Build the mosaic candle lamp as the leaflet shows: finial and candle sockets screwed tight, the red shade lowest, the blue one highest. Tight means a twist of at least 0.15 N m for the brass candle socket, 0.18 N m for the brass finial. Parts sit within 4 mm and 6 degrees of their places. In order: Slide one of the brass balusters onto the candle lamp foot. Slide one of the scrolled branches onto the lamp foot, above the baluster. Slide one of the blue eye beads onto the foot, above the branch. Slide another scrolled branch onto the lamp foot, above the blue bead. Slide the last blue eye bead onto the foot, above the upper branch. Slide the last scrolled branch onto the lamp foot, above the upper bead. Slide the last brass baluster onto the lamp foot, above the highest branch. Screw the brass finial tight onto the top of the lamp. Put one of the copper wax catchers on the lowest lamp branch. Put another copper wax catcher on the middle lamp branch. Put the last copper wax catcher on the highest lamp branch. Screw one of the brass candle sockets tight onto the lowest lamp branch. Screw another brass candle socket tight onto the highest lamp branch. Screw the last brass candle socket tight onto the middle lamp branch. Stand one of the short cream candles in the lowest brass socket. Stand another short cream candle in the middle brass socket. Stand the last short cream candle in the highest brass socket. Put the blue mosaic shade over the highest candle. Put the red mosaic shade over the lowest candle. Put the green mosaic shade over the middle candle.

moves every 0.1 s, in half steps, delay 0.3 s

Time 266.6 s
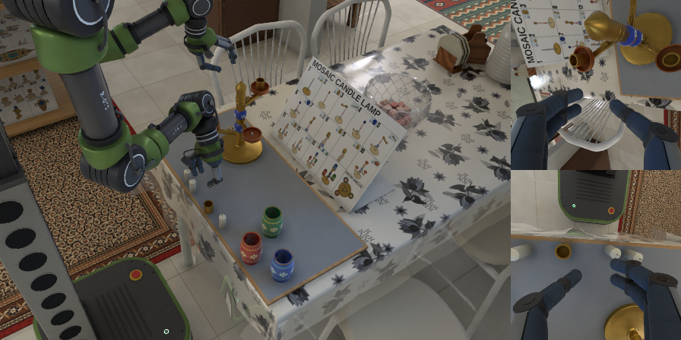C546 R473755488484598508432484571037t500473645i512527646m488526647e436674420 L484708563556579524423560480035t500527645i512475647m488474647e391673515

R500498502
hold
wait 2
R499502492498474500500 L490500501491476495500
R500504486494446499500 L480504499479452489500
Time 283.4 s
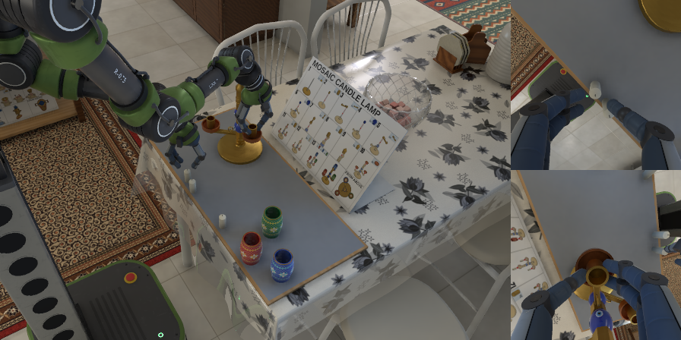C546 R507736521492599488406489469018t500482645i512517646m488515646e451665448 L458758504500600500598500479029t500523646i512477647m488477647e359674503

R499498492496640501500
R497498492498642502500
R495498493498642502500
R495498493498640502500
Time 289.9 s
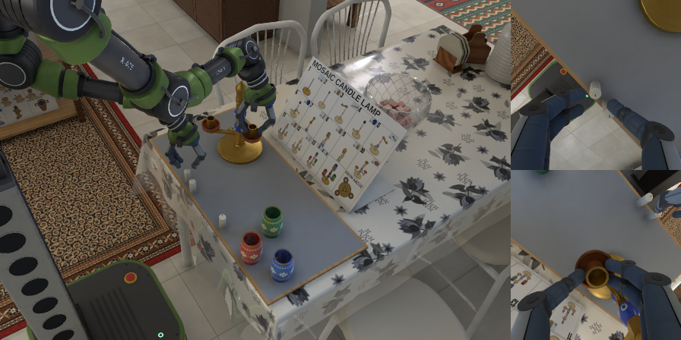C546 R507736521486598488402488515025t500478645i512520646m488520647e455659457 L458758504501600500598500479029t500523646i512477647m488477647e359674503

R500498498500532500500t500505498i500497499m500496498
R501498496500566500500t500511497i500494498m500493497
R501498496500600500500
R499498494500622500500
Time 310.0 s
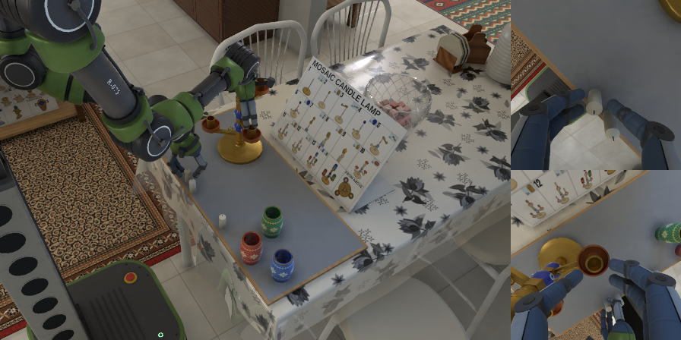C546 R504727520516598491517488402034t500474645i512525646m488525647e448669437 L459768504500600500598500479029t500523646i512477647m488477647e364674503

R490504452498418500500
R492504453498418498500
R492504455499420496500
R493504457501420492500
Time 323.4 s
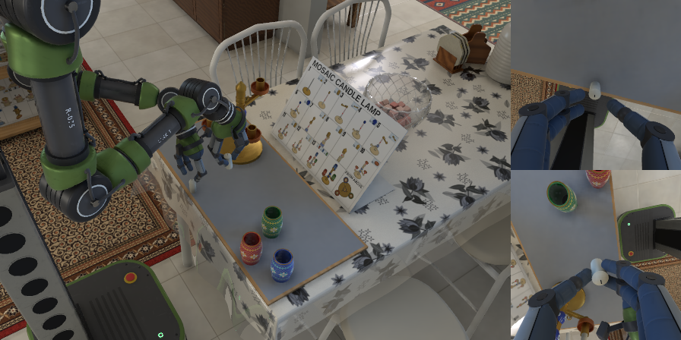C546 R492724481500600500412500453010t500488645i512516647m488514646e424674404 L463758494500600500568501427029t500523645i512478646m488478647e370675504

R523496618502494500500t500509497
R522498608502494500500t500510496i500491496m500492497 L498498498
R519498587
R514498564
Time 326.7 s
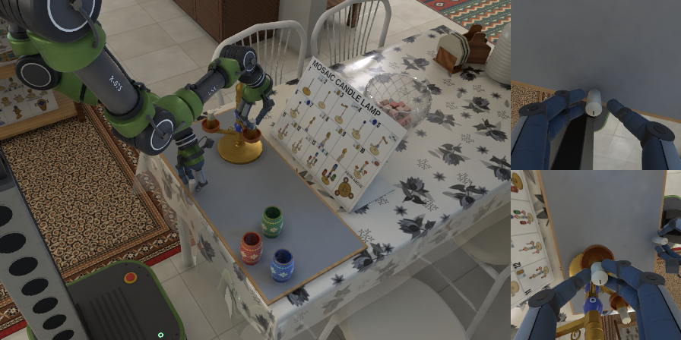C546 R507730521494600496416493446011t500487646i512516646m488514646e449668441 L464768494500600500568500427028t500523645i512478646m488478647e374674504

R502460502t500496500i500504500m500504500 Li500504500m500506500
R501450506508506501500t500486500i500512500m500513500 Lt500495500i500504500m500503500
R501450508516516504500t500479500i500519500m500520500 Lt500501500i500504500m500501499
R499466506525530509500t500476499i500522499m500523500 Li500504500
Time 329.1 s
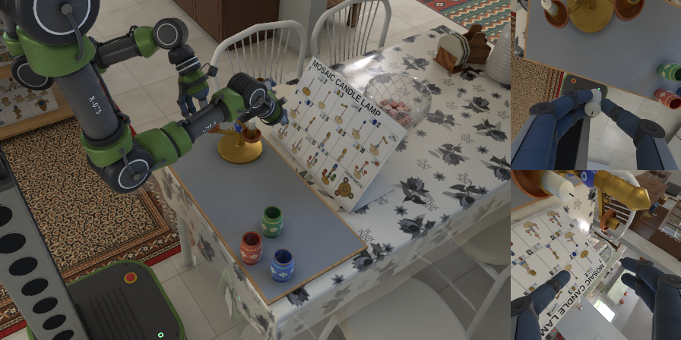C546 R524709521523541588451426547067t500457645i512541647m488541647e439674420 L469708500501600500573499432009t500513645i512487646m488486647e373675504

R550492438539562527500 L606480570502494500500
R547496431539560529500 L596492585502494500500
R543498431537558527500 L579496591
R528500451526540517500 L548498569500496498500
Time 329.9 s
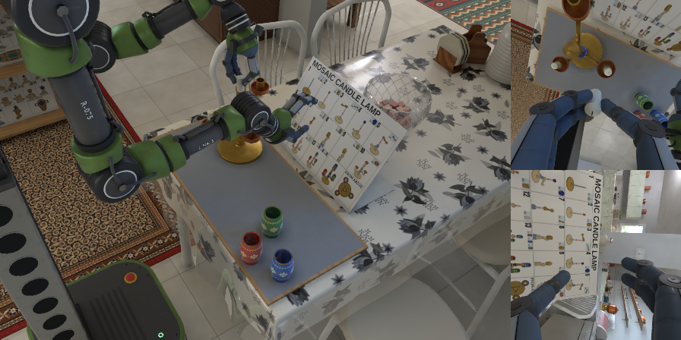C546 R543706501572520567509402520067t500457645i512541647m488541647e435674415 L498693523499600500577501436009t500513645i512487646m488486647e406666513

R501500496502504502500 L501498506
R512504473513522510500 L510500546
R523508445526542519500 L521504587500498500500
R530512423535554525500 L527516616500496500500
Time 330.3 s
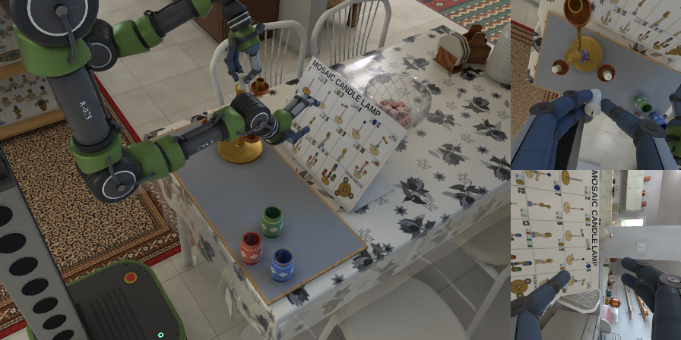C546 R543706500573520565510402518067t500457645i512541647m488541647e434674415 L499693524500600500577500437009t500513645i512487646m488486647e407666514

R531516415539560527500 L529532619500496500500
R525520413539562527500 L529550607500496498500
R520524410539562527500 L529562586500496498500
R512526409539562527500 L525560560
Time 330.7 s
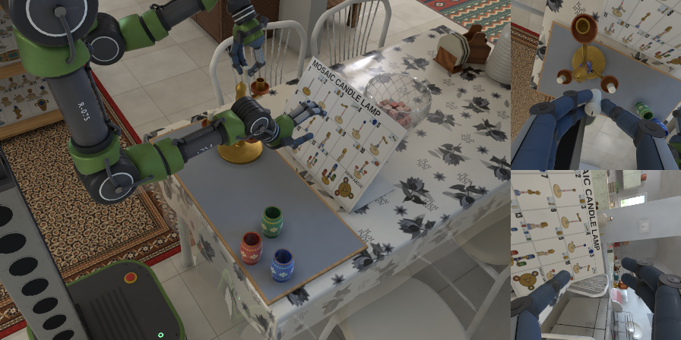C546 R547707491583520551522402503067t500457645i512541647m488541647e433674414 L502694536500600500578500437009t500513645i512487646m488486647e411663519

R508530408541562527500 L519548539
R504534410541562527500 L510530519
R497536411539562527500
R491538414539562527500
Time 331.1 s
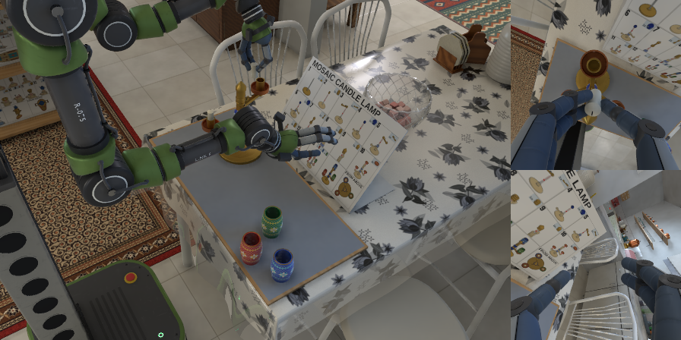C546 R552712475594527523533411469067t500457645i512541647m488541647e431675412 L508704553500600499579500439009t500513645i512487646m488486647e416659527

R486540418539564527500
R482542423539564525500 Lt500491497i500507497
R477544426539562525500
R473544430539562525500
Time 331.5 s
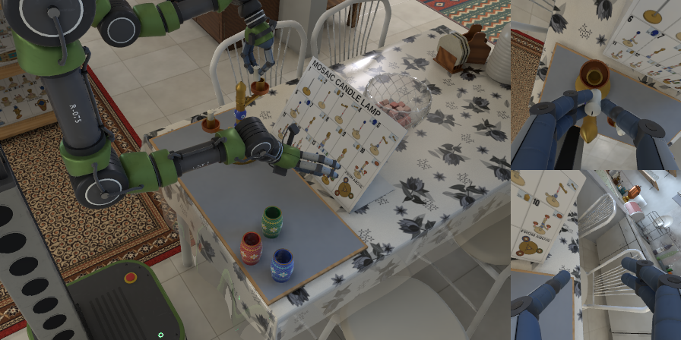C546 R552719459591541496529428437067t500457645i512541647m488541647e429675411 L509708556500600500580500439009t500513645i512487646m488486647e417657528

R470544434539562525500
R468542439539564525500
R465542445539564523500
R462542451541564523500
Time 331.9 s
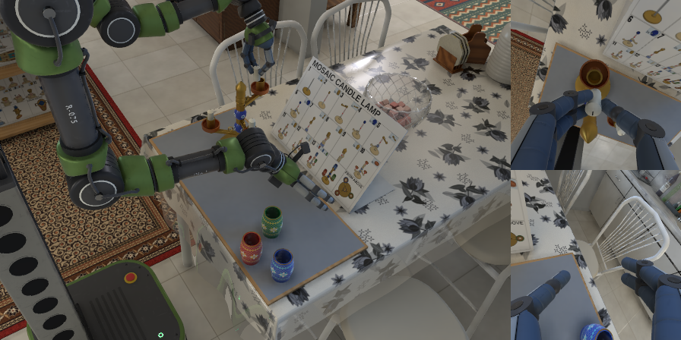C546 R549727445577559475510450414067t500457645i512541647m488541647e428675411 L509708556500600500579500439009t500514645i512488646m488486647e417657528

R461542455541562523500
R461538461539562523500
R462536465539562523500
R464534469540564521500
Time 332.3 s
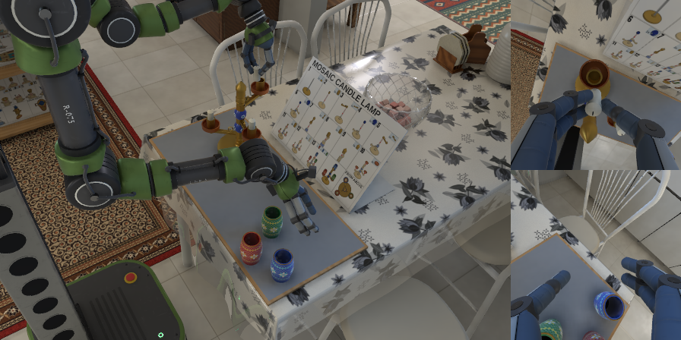C546 R542735434554576466480472406067t500457645i512541647m488541647e427675410 L509708556500600500580500439009t500514645i512488646m488486647e417657528

R467532474540564521500
R469530478540564521500
R473526478540564519500
R476522481538560517500
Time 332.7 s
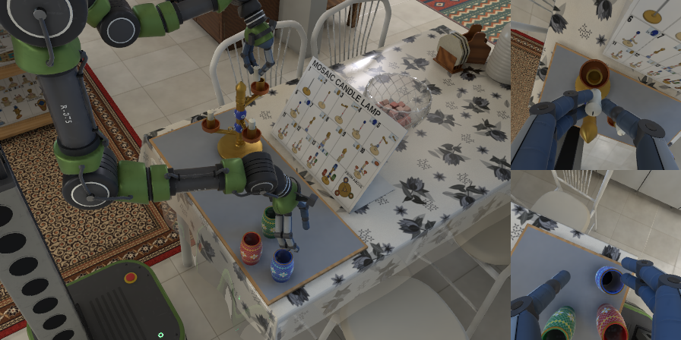C546 R535743428529591470448489415067t500457645i512541647m488541647e426675411 L509708556500600500580500439009t500514645i512488646m488486647e417657528

R482518484534554515500
R487514488526544514500
R491510491521534511500
R495504495511520506500
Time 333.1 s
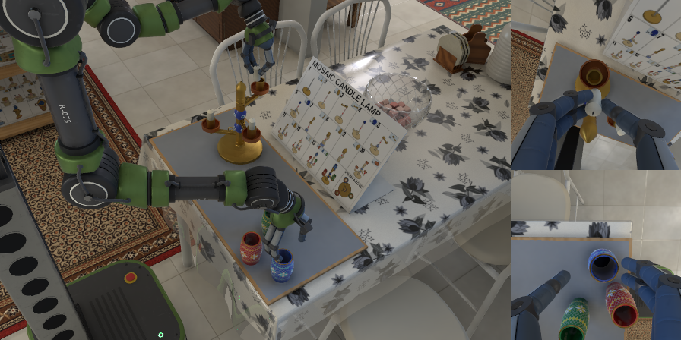C546 R530748424509599487420499441067t500457645i512541647m488541647e427675411 L509708556500600500580500439009t500514645i512488646m488486647e417657528

hold
hold
hold
hold
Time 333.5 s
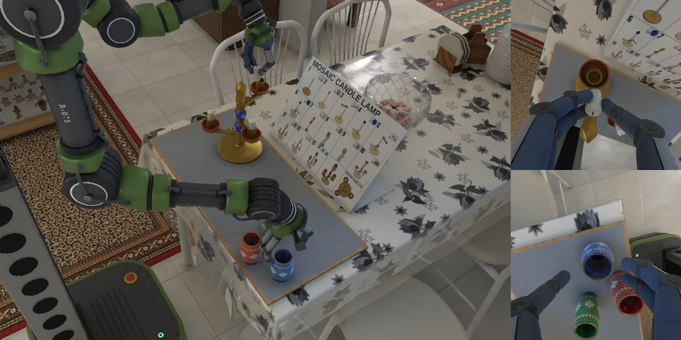C546 R528750423500600500408500460067t500457645i512541647m488541647e428675411 L509708556500600500580500439009t500514645i512488646m488486647e417657528

hold
R496518499 L506500513501500504500
R494538499 L515502524503500508500
R494554501 L518506531503500508500
R498558502 L515510526501500506500
R498556500 L508512515
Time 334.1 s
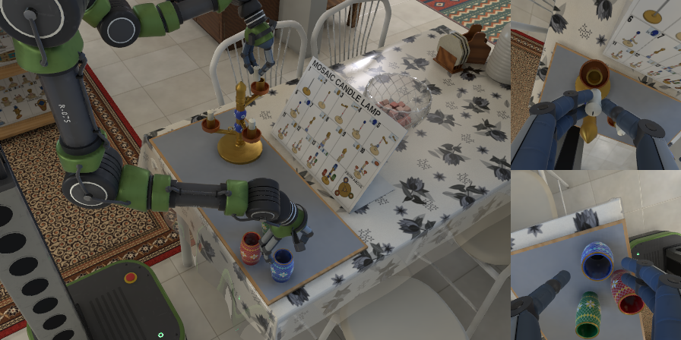C546 R528751423500600500408500461067t500457645i512541647m488541647e428675411 L509708556500600500579500439009t500514645i512488646m488486647e418657528

R496548499 L501510506
R496530498 L496510499
L496508499
R498502500 L496510499
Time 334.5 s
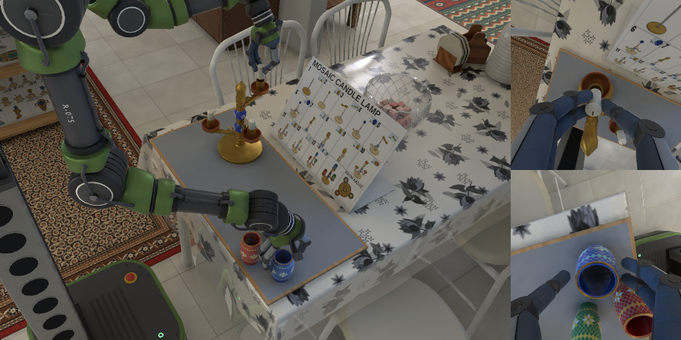C546 R528761423500600500408500461067t500457645i512541647m488541647e431675411 L513710561495600501579505439009t500514645i512488646m488486647e424652532

L498512500
L498514500
L498514500
L498514500
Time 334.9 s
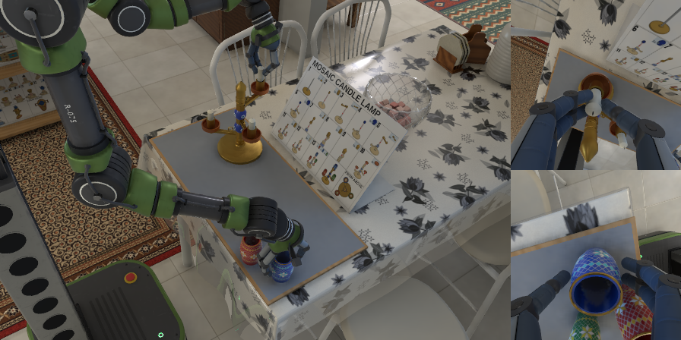C546 R528765423500600500408500461067t500457645i512541647m488541647e432675411 L512712561495600501579505439009t500514645i512488646m488486647e424652532

L498514500
hold
hold
L496500499
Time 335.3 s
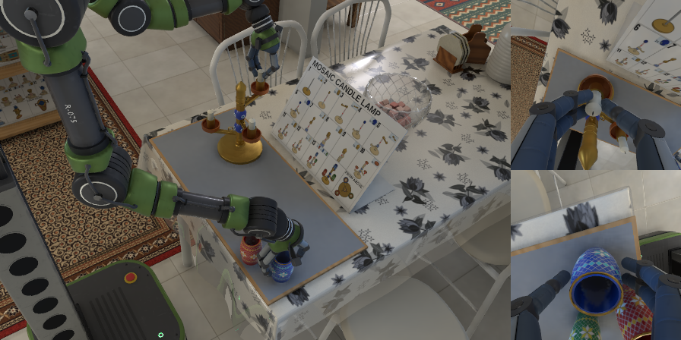C546 R528765423500600500408500461067t500457645i512541647m488541647e432675411 L513715561495600501579505439009t500514645i512488646m488486647e424651532

hold
hold
hold
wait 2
L496498499
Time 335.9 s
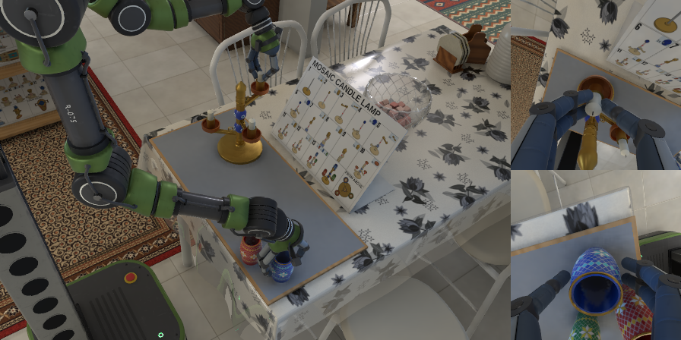C546 R528765423500600500408500461067t500457645i512541647m488541647e432675411 L512716561495600501579504439009t500514645i512488646m488486647e424651532

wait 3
Rt500505500i500495500m500495500 Lt500495499i500503499m500506498
Lt500499500i500501500m500501500
Rt500505500m500495500 Lt500501500i500498500m500498500
Rt500505500i500495500m500495500 L496496499t500503500i500497500m500497500
Rt500505500i500495500m500495500 L498482500t500504500i500496500m500496500
Rt500501500i500495500m500495500 L498462500500498500500t500508499i500491500m500492499
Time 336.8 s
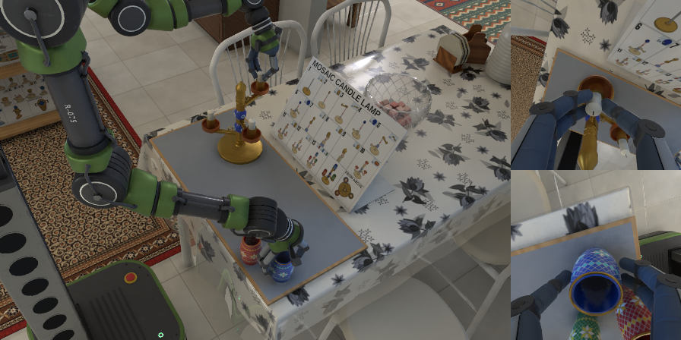C546 R528765423500600500408500461060t500461645i512538647m488538647e432675411 L512716561495600501579504439011t500514646i512487646m488486647e424651532

Rt500499500i500495500m500495500 L496444499500496500500t500516499i500484500m500485499
Rt500503500i500497500m500498500 L488438500500494500500t500516500i500484500m500485499
Rt500509499i500495499m500496499 L463442507500486500500m500489500
R500496500t500515497i500493498m500493498 L433452516500480500500
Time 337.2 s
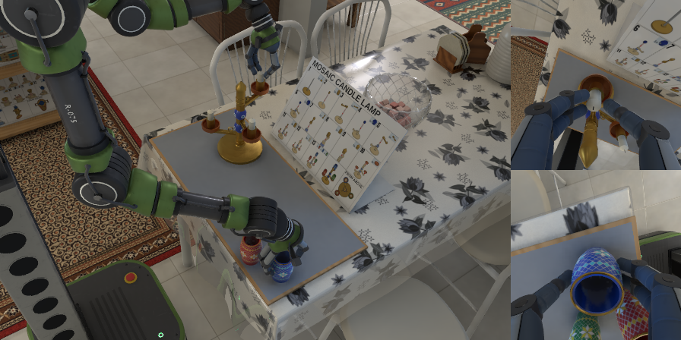C546 R528765423500600500408500461053t500464645i512534647m488534647e432675411 L512712561495600501580504440022t500520645i512481646m488480647e424652532

R498478500i500492498m500492498 L404468522500472500500
R498458500t500513497i500490498m500490498 L388480524500466498500
R498438504500496500500t500512498i500489498 L378490527500460498500
R497422508500494500500 L376496526500458498500
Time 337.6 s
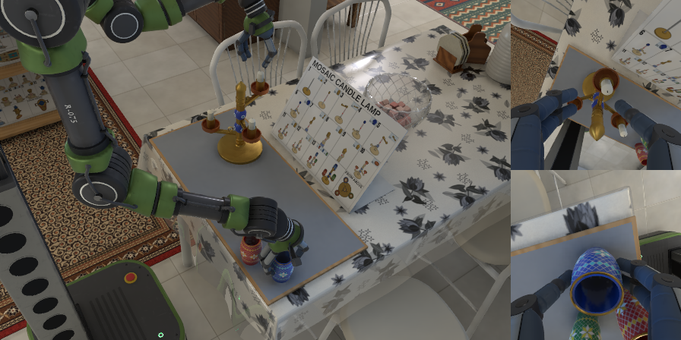C546 R528765423500600500408500461051t500466645i512534647m488533646e432675411 L505703563496600501585504447049t500534645i512468646m488467647e419656530

R496404518500490500500 L376502526500456498500
R495390524500486500500 L378506527500456498500
R494380528500484500500 L382518527500456500500
R494376531500482502500 L386534526500458500500
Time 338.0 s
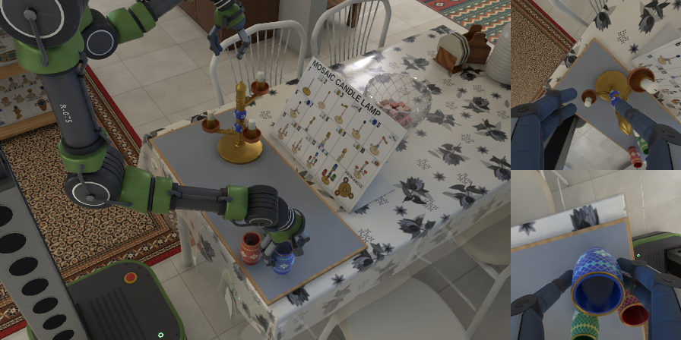C546 R528754424500600500409500459050t500466645i512534647m488533646e429675411 L484701567497600500595502469050t500534646i512467646m488467647e402666526

R496374532500480502500 L394554523502460500500
R496374534500478500500 L407572518502462498500
R495374536500478500500 L426582515502466498500
R497378542502478500500 L442584511502470498500
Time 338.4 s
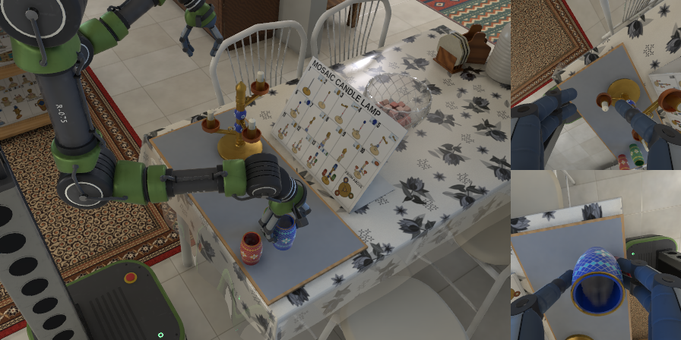C546 R527733429500600500413500450050t500466645i512534647m488533646e425675411 L464705572499600499600501496050t500534646i512467646m488467647e386672519

R499386556502478502500 L461572507502478500500
R503396571502476502500 L475554505502486500500
R508416592500476502500 L488532502500492500500
R512436606500476500500
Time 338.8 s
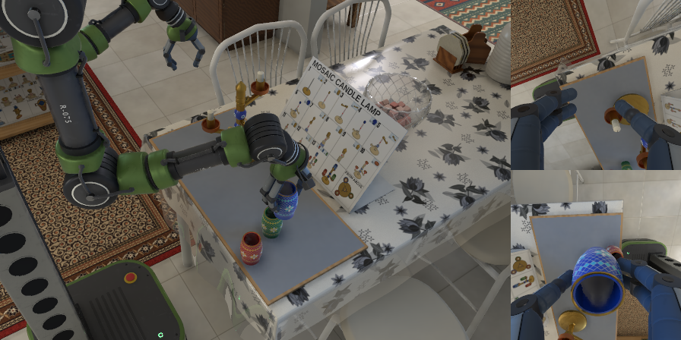C546 R526711436501600500421501439050t500466645i512534647m488533646e428675411 L451719574500600500599500516050t500534646i512467646m488467647e375674510

R515460619500476500500
R514476623502474500500
R514488627502474500500
R514494627502474500500
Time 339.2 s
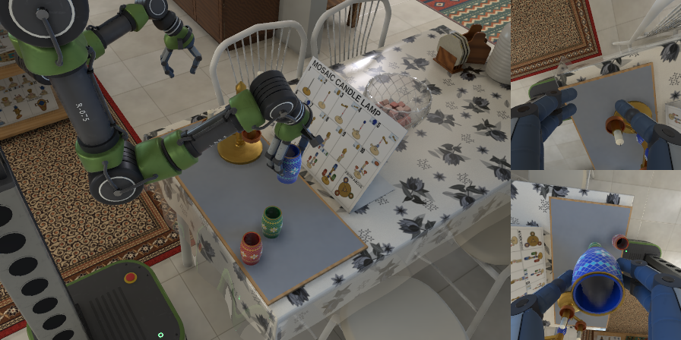C546 R528697452501600500431500428050t500466645i512534647m488533646e438674414 L449725575500600500598500521050t500534646i512467646m488467647e373674508

R508496628502476500500
R500498627502476500500
R490498628502476500500
R482498627502476498500
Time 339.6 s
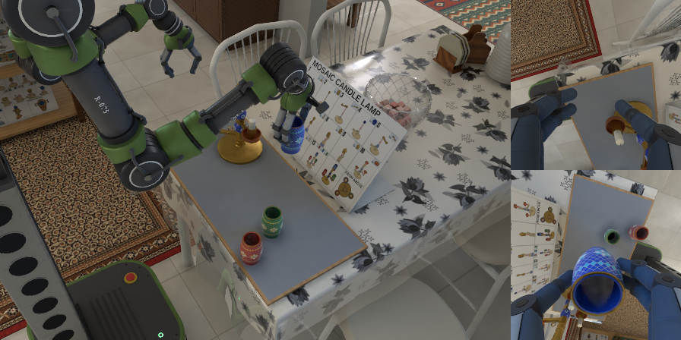C546 R531695475500600500443500418050t500466645i512534647m488533646e449672421 L449725575500600500598500521050t500534646i512467646m488467647e373674508

R470496625502476498500
R462496622502476498500
R454496619502476500500
R451498617502478500500
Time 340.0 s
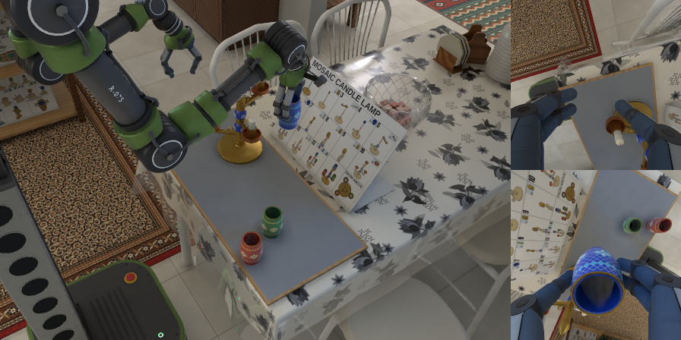C546 R529695498500600500456500410050t500466645i512534647m488533646e456669431 L449725575500600500598500521050t500534646i512467646m488467647e373674508

R448498618502478500500
R448498618500480500500
R452496619500480500500
R457496617502482500500
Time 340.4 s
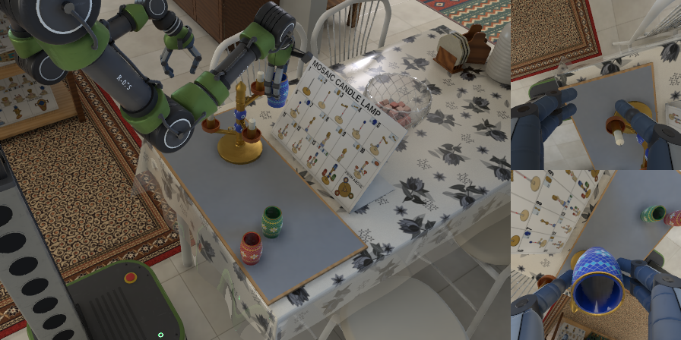C546 R521695520500600500469500405050t500466645i512534647m488533646e458665441 L449725575500600500598500521050t500534646i512467646m488467647e373674508

R463496612502484500500
R471496603502486500500 L498498498
R479496584502488498500
R486496561502492498500
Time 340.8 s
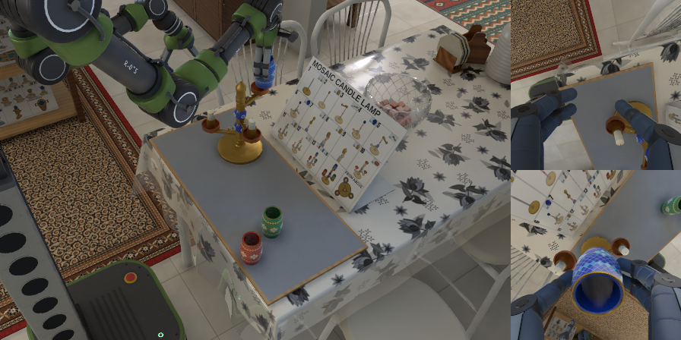C546 R513695541500600500481499402050t500466645i512534647m488533646e460659453 L449725575500600500598500521050t500534646i512467646m488467647e373674508

R492498533
R496496512502498500500
R498498500
hold
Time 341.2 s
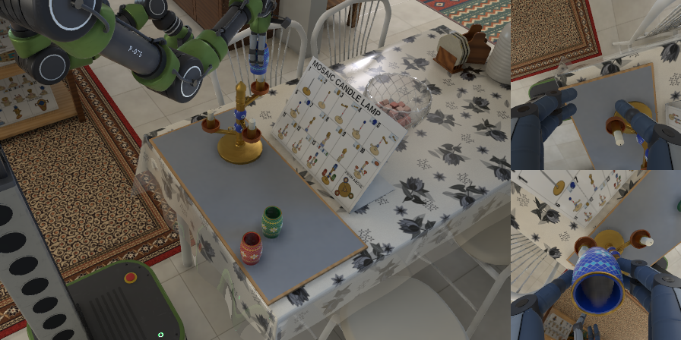C546 R509695556500600500487500401050t500466645i512534647m488533646e462651464 L449725575500600500598500521050t500534646i512467646m488467647e373674508

hold
hold
hold
R501498496
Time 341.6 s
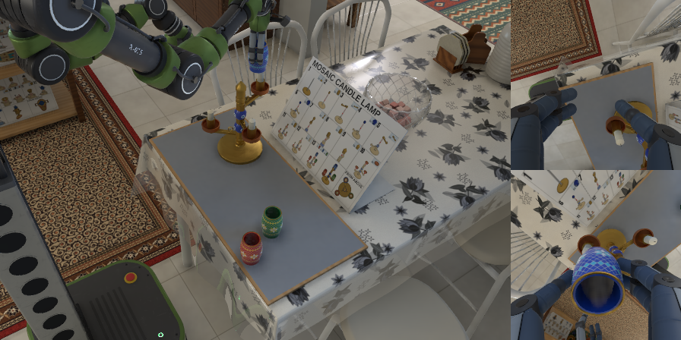C546 R509695557500600500488500401050t500466645i512534647m488533646e462650466 L449725575500600500598500521050t500534646i512467646m488467647e373674508

R501498494 L501498496
hold
hold
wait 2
R507502511
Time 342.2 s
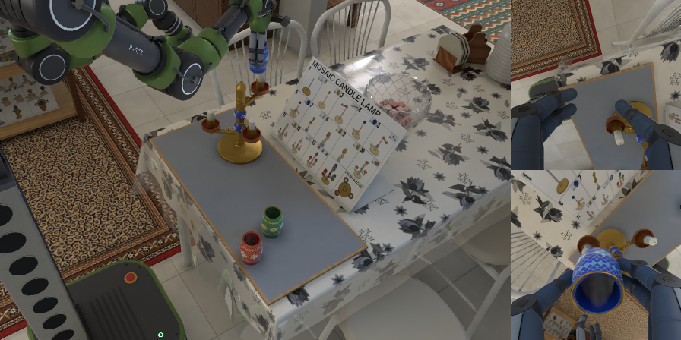C546 R509695557500600500488500401050t500466645i512534647m488533646e462650465 L449725575500600500598500521050t500534646i512467646m488467647e373674508

R513506524500500502500
R515510526 L500498498
R510512517
R505514507500500500500
R500514500
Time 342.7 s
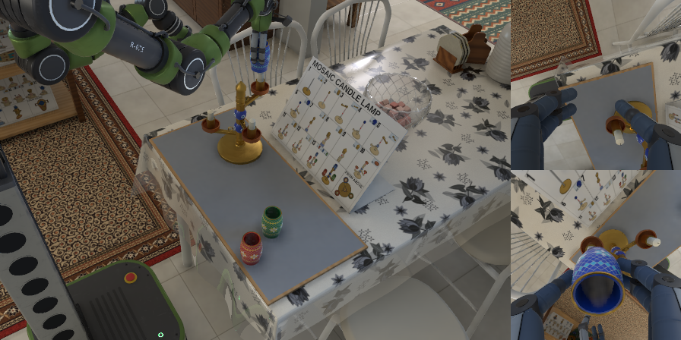C546 R510696560499600500488500401050t500466645i512534647m488533646e463648467 L449725575500600500598500521050t500534646i512467646m488467647e373674508

R499520496
R499528496
R499538496
R500546498
